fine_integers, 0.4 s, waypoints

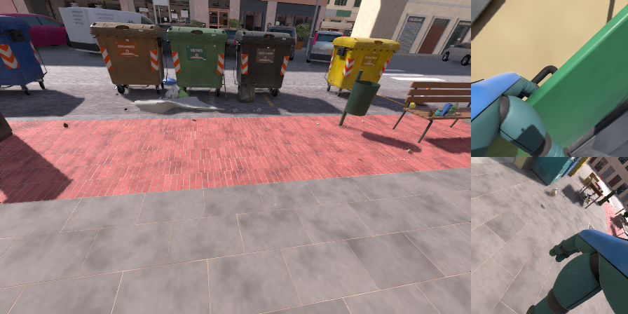R 528 -224 1266, 0 0 -100, 100 0 0, 96, tips 15 -12 123, 21 106 124, 4 106 125. L 205 875 1458, 0 2 -100, 0 -100 -2, 96, tips 15 10 124, 21 -104 125, 5 -105 125. Base. Camera 2356 -1191 1512, -17 -81 -56, -98 17 5
52754,-22355,126611,-22190,-22209,25,9600,1502,-1200,12308,2121,10562,12426,404,10631,12533,20520,87548,145818,-31239,-46,15,9600,1478,1001,12367,2125,-10376,12490,451,-10498,12537,0,0,0

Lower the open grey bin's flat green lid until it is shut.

52723,-22286,126638,-22190,-22208,9,9600,1500,-1198,12309,2123,10560,12426,403,10630,12534,20486,80449,142890,-30893,-49,66,9600,1482,1850,12023,2129,-11249,12092,460,-11891,11920,-7,-6,0
